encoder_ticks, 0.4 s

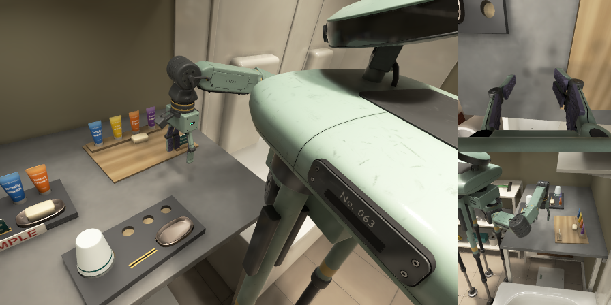R joints 33 105 -66 126 -63 100 -13, 507 193 944, -1 0 -100, 92 38 -1, 71. Torso joints 588. Base. Camera -92 371 1408, 70 -41 -58, -40 -90 14
2421,3238,1302,3484,1333,3185,1896,71,588,0,0,2048

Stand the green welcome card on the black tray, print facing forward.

2467,3236,1258,3353,1277,3206,1711,71,588,0,0,2048
